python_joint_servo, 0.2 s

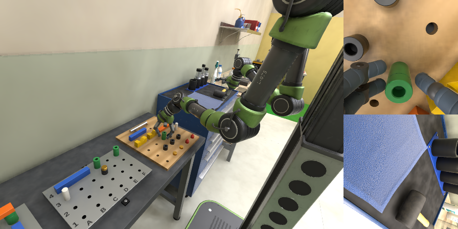R joints 30 -20 136 0 -108 -1, 382 -396 1094, 65 -37 -67, 58 -34 74, 126, tips 0 -75 146, 12 74 147, -12 74 147. L joints -26 3 84 -35 -67 -116, 499 84 894, 0 0 -100, 87 50 0, 32, tips 0 25 146, 12 -24 147, -12 -24 147. Torso joints 802. Base. Camera 80 728 1439, 45 -76 -47, -82 -56 11
right.servo_j([0.532, -0.357, 2.382, 0.007, -1.884, -0.009])
right.gripper.move(0.126)
right.move_thumb(0.000, -0.075, 0.146)
right.move_index(0.012, 0.074, 0.147)
right.move_middle(-0.012, 0.074, 0.147)
left.servo_j([-0.449, 0.049, 1.475, -0.616, -1.162, -2.025])
left.gripper.move(0.032)
left.move_thumb(0.000, 0.025, 0.146)
left.move_index(0.012, -0.024, 0.147)
left.move_middle(-0.012, -0.024, 0.147)
torso.move(0.802)
base.move(0.000, 0.000, 0.000)

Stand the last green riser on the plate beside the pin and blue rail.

left.servo_j([-0.449, 0.049, 1.470, -0.618, -1.155, -2.021])
